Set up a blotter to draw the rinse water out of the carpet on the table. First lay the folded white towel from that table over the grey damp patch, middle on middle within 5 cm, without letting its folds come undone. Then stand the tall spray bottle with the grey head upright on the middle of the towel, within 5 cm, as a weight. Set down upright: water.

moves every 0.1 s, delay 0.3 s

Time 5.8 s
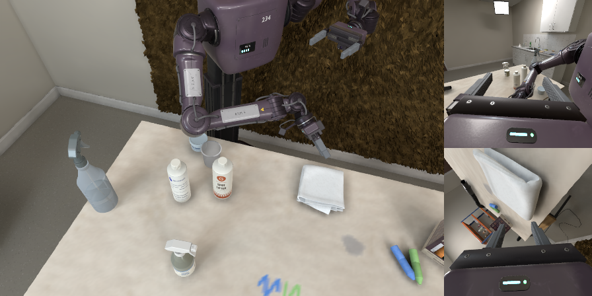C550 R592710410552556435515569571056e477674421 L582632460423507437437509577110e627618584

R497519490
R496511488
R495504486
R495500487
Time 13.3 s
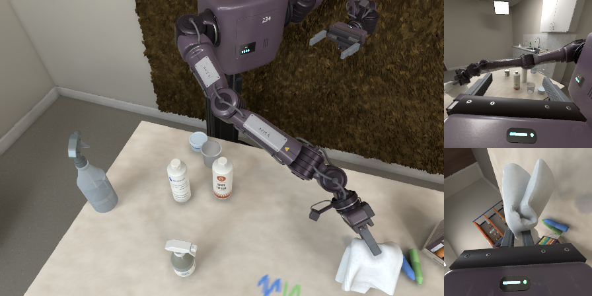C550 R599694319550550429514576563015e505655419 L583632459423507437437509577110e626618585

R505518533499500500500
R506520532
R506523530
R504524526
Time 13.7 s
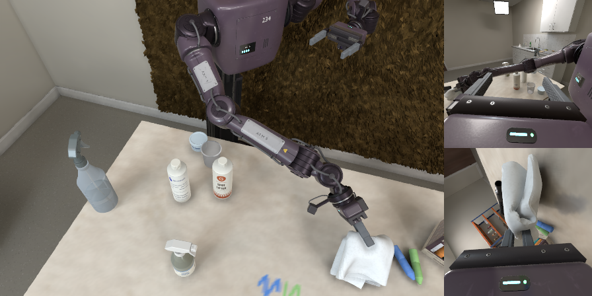C550 R602701331549549429514576563015e498665420 L582632459423507437437509577110e626618585

R503525523
R503525519
R502523514
R500519510
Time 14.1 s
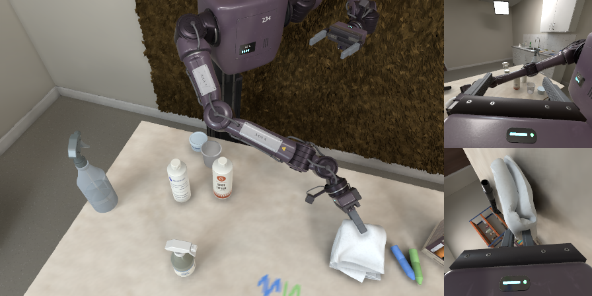C550 R605714344549549428514577563015e497672424 L583632459423507437437509577110e626618585

R499513507500500500530
hold
R499499502
R499495501499500500500
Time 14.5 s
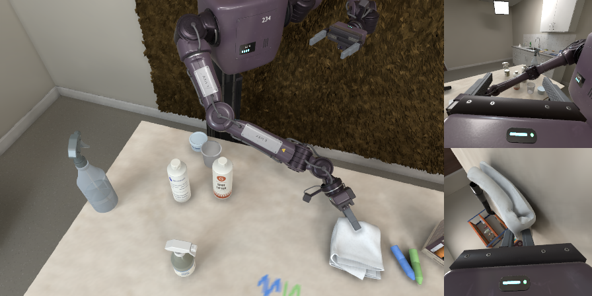C550 R606722349549549428514577563015e499675427 L583632459423507437437509577110e626618584

R498494500
hold
hold
hold
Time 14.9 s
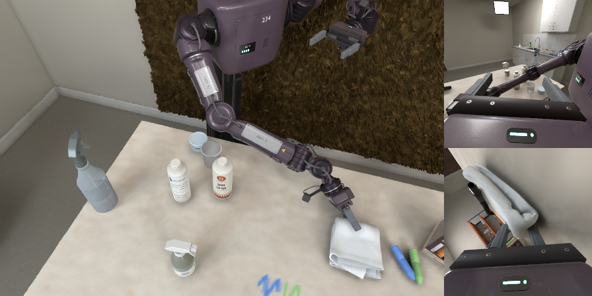C550 R606722349549549428515577562045e498675427 L582632460423507437437509577110e626618584

R499498501
hold
R498497501
hold
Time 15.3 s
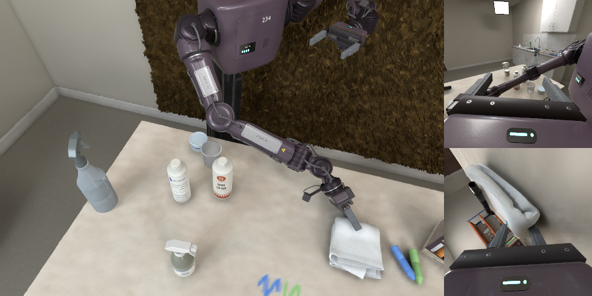C550 R606722349549549428514577562045e498675427 L582632459423507437437509577110e626618584

hold
R499499502
R500496508
R501493515
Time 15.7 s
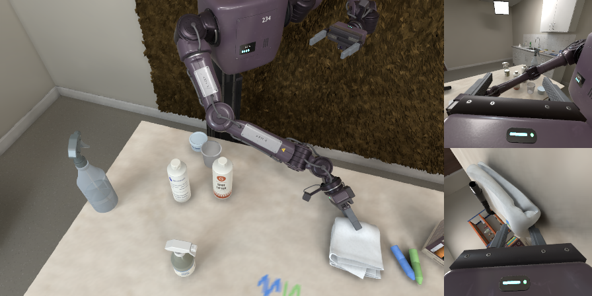C550 R606721349549549428514577562045e498675426 L582632459423507437437509577110e626618584

R502489522e494500498
R503484528
R503473528
R501464524
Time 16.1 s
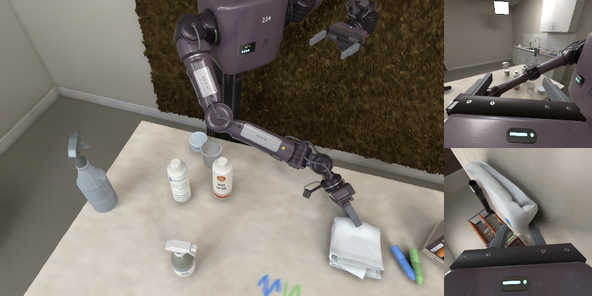C550 R607719354549549428515577562045e496675426 L583632459423507437437509577110e626618584

R493457517497498501500
R482455509494496503500
R469460500491494506500
R458467494488493508503
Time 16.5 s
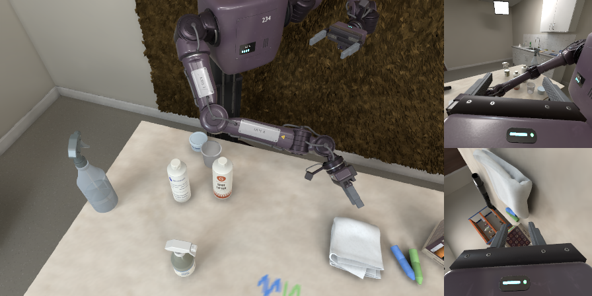C550 R607704366550548428513578561045e490675424 L583632460423507437437509577110e626618584

R453472492487493508500
R452473492487493509506
R452474493487494509500
R452475494488494509503e453479497
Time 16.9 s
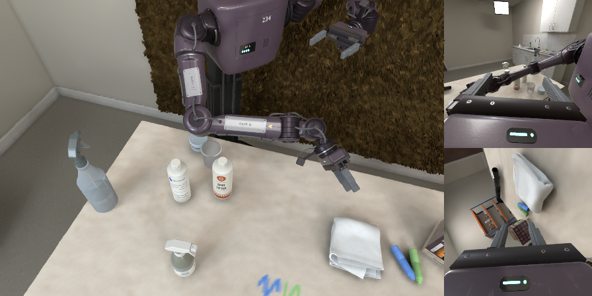C550 R591689365552541426499588548045e472671418 L582632459423507437437509577110e627618584

R451475495488495510500
R450476495488496510500
R450478496489496510500
R449478497490497510505
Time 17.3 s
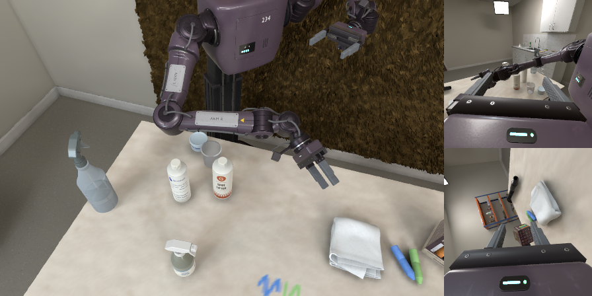C550 R570678363553535423482594530054e451662417 L582632459423507437437509577110e626618584

R449478498490498510500
R449480500491498511503
R449481501492499511500
R448482501492499511503
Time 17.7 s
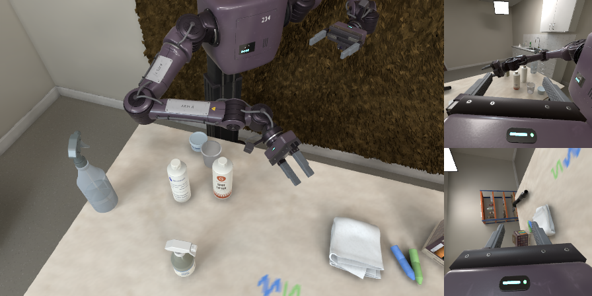C550 R551669362552531421468594516059e431652423 L582632459423507437437509577110e627618584

R448483502492499511500
R448483503493500511503
R448484505494500511500
R448485506495500511500
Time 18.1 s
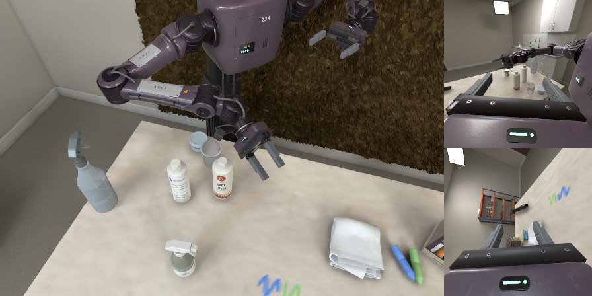C550 R528661362549529418452588503065e413638437 L582632459423507437437509577110e627618584

R448487506495501512500
R449488507496501512505e484473551
R448488508497501512500
R447489509497501512503
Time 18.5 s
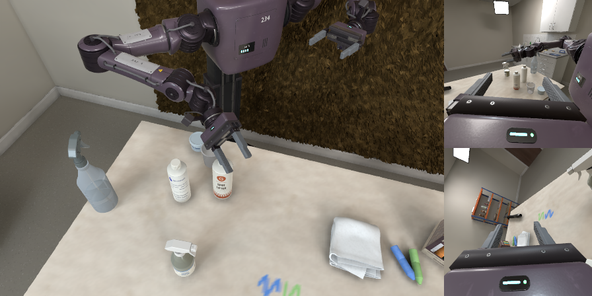C550 R502654364543530415436577495068e402622457 L582632459423507437437509577110e627618584

R448491510498501512500
R448491511499501512503
R447491512500501512500
R447492512500501512500e509492546
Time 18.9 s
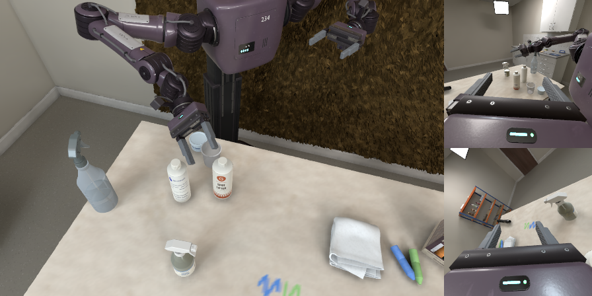C550 R481650368537534413424565493076e400611481 L582632459423507437437509577110e627618584

R447494513500502513500e507507539
R447495514501502513500e503521535
R447496515502501513500e502528529
R447497515503501513500e502528523
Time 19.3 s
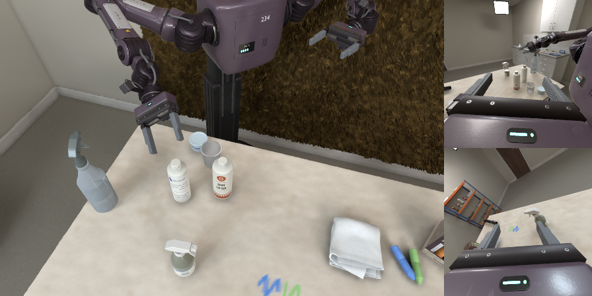C550 R455646374527540412412547495079e404609502 L582632459423507437437509577110e627618584

R447497516504501513500e502527517
R448497517505501513500e501524512
R448498518505501513500e501521508
R448500519505501513500e501520504
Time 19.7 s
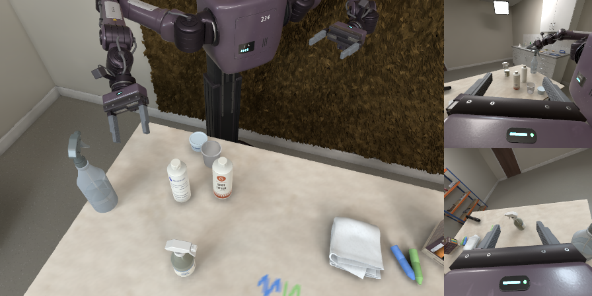C550 R435645380518547414405531497079e405621514 L582632459423507437437509577110e627619584

R450500519506501513500e499516500
R455499517506501512500e499507498
R467500512505501509500e497505496
R479500508503501506500e497507495
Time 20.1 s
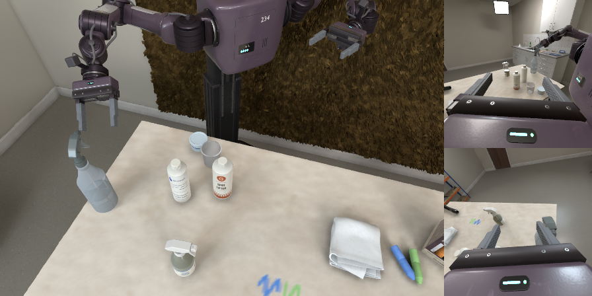C550 R409645389506557418400510500079e405631516 L582632459423507437437509577110e627619584

R490500504e498505497
hold
hold
hold
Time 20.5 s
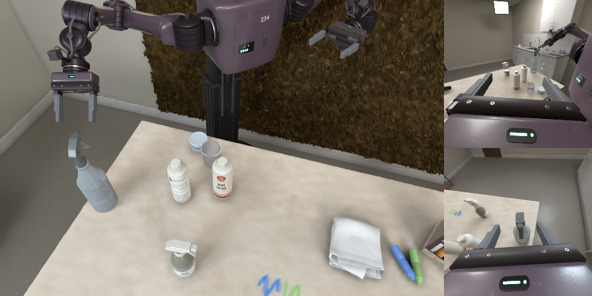C550 R398645393500561421400500501079e404633515 L582632459423507437437509577110e627618584

hold
R500499501
R501499501
R501500501
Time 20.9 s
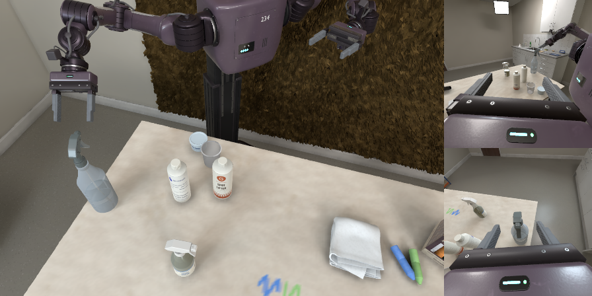C550 R398645393499561421400500501079e404633515 L582632459423507437437509577110e627618584

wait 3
R501503497e498505495
R501507491500501500500e496508490
R501512483e494503486
R501517476500502500485e493501482
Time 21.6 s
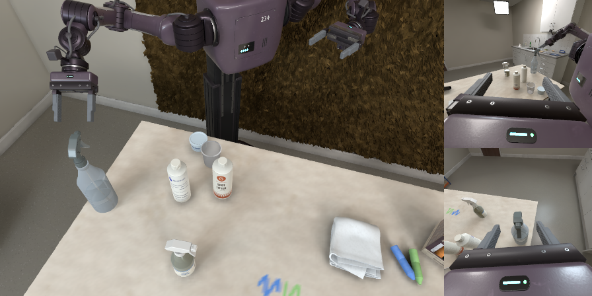C550 R398645393499561421400500501079e404634514 L582632459423507437437509577110e627618584

R500520474
R500519475500501500474
R500516480
R500512485500500500486
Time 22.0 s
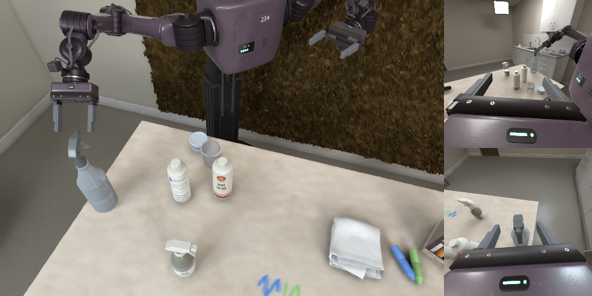C550 R399653382498561421400500503074e401635507 L582632459423507437437509577110e627619584

R500509489
R500506493
R500502497
R500500500
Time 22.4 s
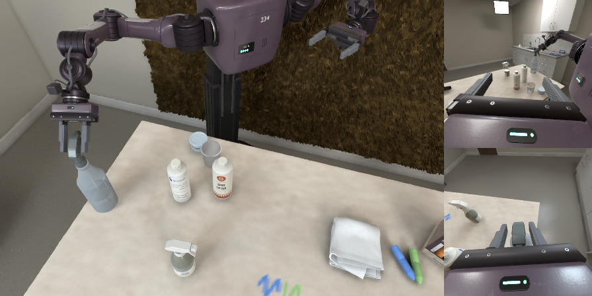C550 R398659374497562422400500504046e399635501 L582632459423507437437509577110e627619584

hold
R500499502499500500460
R500498502499500500460
R500499501500500500460
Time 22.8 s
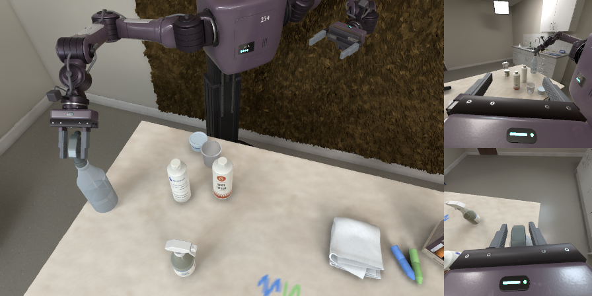C550 R398660373497562421400500504046e399635500 L582632459423507437437509577110e627619584

R501499501
R501499501500500500465
hold
hold
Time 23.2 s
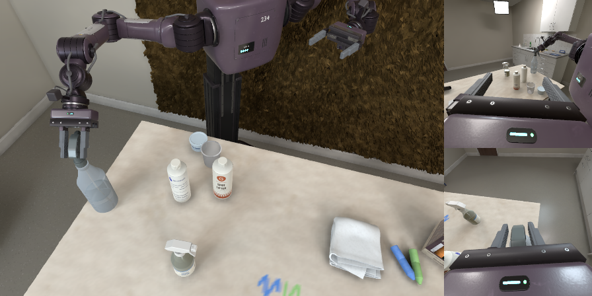C550 R398660373497561421400500504028e399635500 L582632459423507437437509577110e627619584

hold
hold
hold
hold
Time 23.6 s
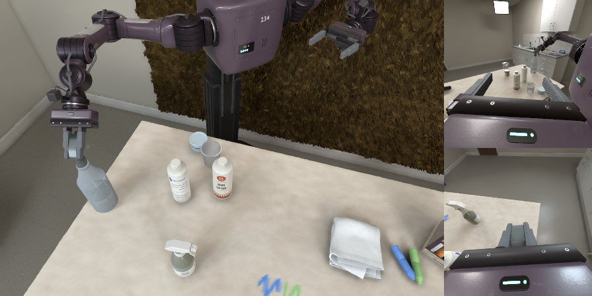C550 R398660373497561421400500504022e399635500 L582632459423507437437509577110e627619584

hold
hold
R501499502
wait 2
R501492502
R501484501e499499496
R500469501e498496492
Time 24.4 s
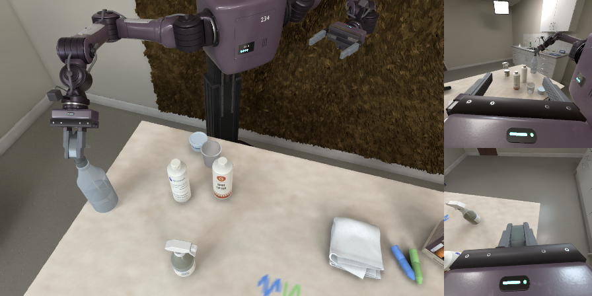C550 R399660373497561421400500504022e399635500 L582632459423507437437509577110e627619584

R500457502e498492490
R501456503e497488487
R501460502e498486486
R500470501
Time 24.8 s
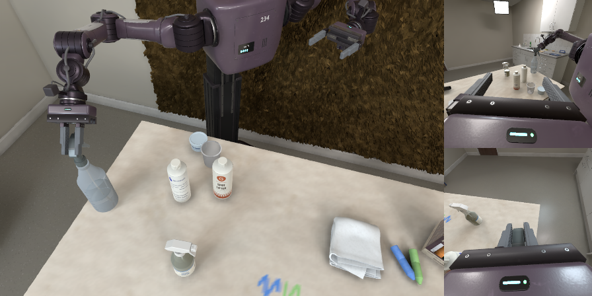C550 R398648373498561421400501503024e399633497 L582632459423507437437509577110e627619584

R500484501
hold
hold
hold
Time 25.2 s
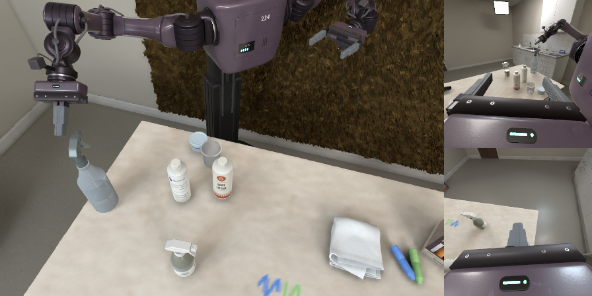C550 R399636373497562421400500504000e398628492 L582632459423507437437509577110e627618584

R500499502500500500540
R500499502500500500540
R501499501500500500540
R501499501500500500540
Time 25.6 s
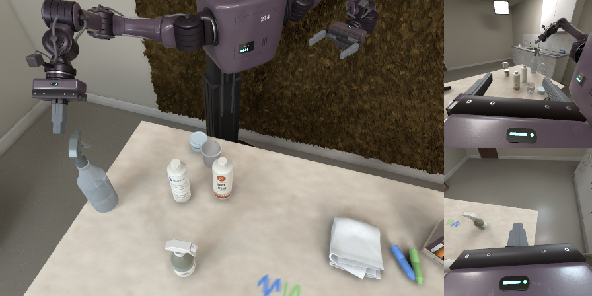C550 R399636373497562421400500504000e398628492 L582632459423507437437509577110e627618584

R500499502500500500540
R500499502500500500528
hold
hold
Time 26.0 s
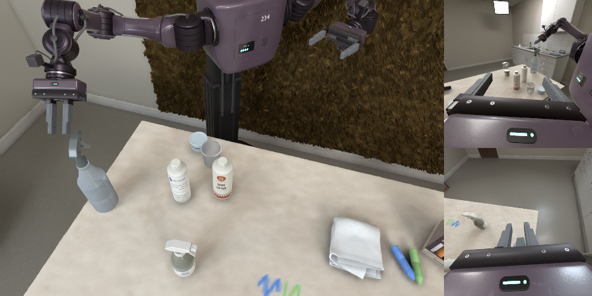C550 R399636373498562421400501504047e398628492 L582632459423507437437509577110e627618584

R500502502
R500507502
R501516503
R501527503500499500500
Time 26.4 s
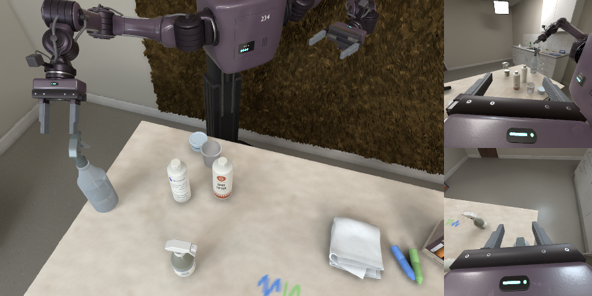C550 R399636373498562422400501504060e398628492 L582632459423507437437509577110e627618584

R501532503
R501532503
R500529502499500500492e502512508
R500524500
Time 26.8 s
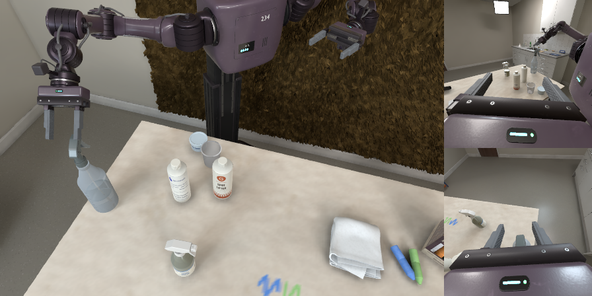C550 R399645374498562422400500503060e399631497 L582632459423507437437509577110e627618584

R501519499500500500488
R501515500
R500509501
R500503501
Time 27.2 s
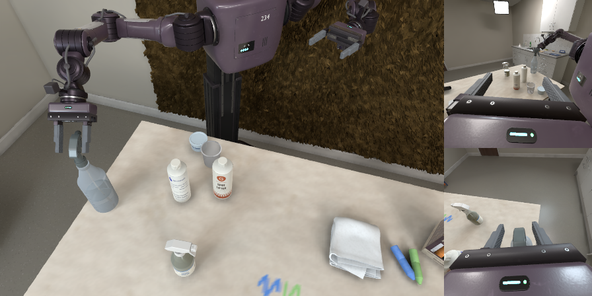C550 R399658373498561421400501503056e399635500 L582632459423507437437509577110e627618584

hold
hold
R500499502500500500460
R500499502500500500460
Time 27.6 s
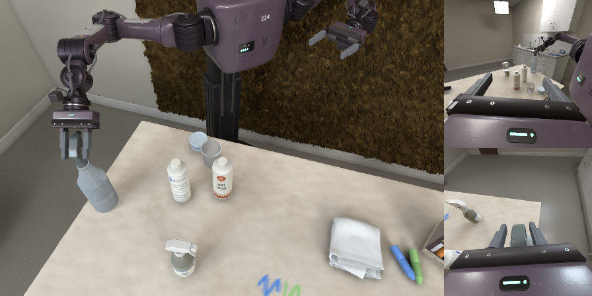C550 R399661373498562421400500503048e399635500 L582632459423507437437509577110e627618584

R500499501500500500460
hold
R500499501500500500460
hold
R501499502
hold
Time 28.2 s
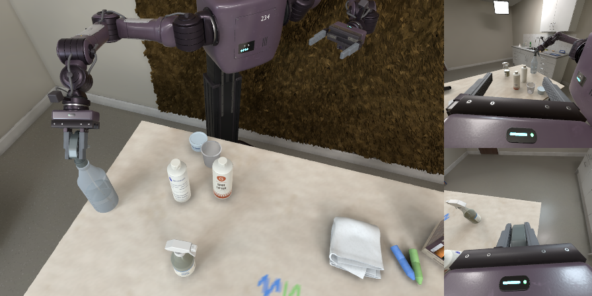C550 R399661373498562421400500503023e399635500 L582632459423507437437509577110e627618584

hold
hold
hold
hold
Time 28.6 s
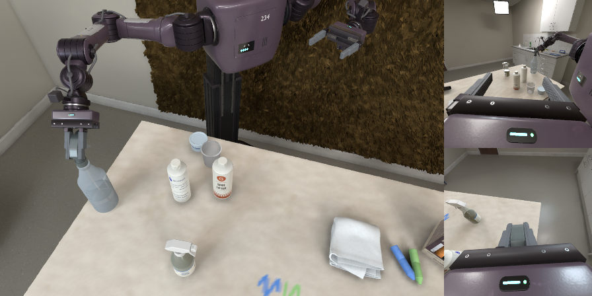C550 R399661373498562421400500503022e399635500 L582632459423507437437509577110e627618584

R501494501
R501488501
R500475501
R500466503e498495492
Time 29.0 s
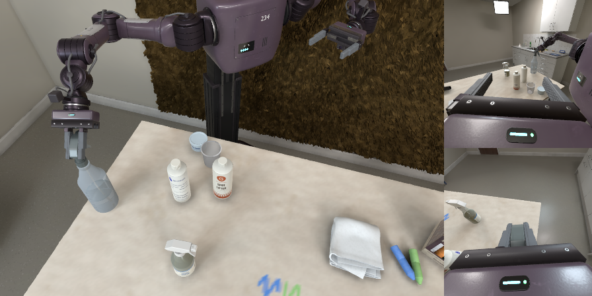C550 R399660373498562422400501503022e399635500 L582632459423507437437509577110e627618584

R501462503
R501464502498500501500
R501473501
R500483502499500500500
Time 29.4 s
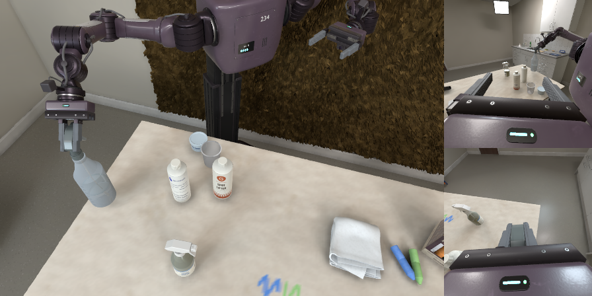C550 R399649373498563422400501503022e398632496 L582632459423507437437509577110e627618584

R500491502
hold
hold
hold
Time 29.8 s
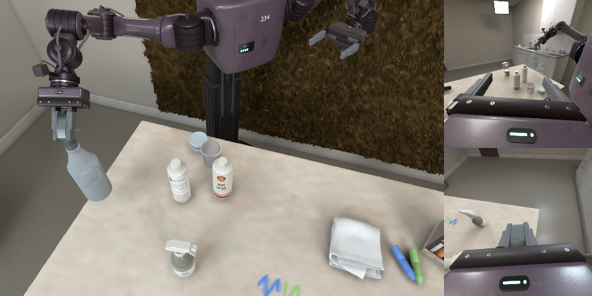C550 R399641373498562421400500502022e398629494 L582632459423507437437509577110e627618584

R508498499500499500500
R517498495500498500500
R529498488499496500500
R539498483499495500500e498500478
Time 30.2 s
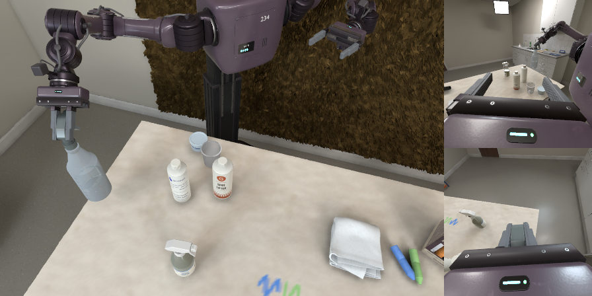C550 R401641372499562421400500501022e398629494 L582632459423507437437509577110e627618584

R547498481500495500500e498501471
R549498481500495500500
R551498482500494500500
R550497483499494500500
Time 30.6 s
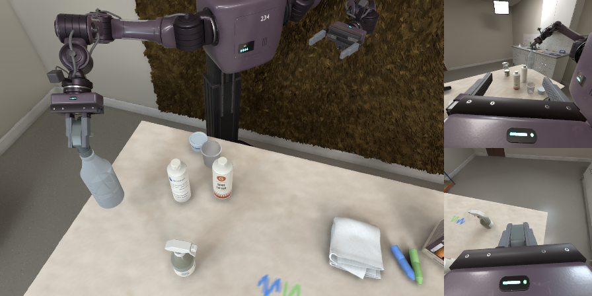C550 R419642363505562422400500494022e397629484 L582633459423507437437509577110e627618584

R551498485499495500500
R551498486499495500500
R551498487500495500500
R552498487500496500500
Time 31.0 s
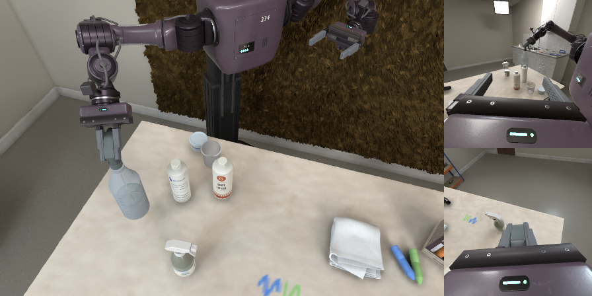C550 R441642355511561422401500486022e398627470 L582632459423507437437509577110e627618584

R552498488500496500500
R552498489499495499500
R552498490499496499500
R552497490499496500500
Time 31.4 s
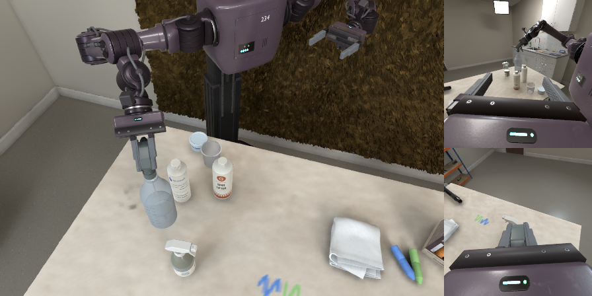C550 R464642348516562423402500479022e404628451 L582632459423507437437509577110e627618584

R553498491500496500500e530501460
R553498492500496500500e532499464
R553497493499496500500e533499467
R552498493499496500500
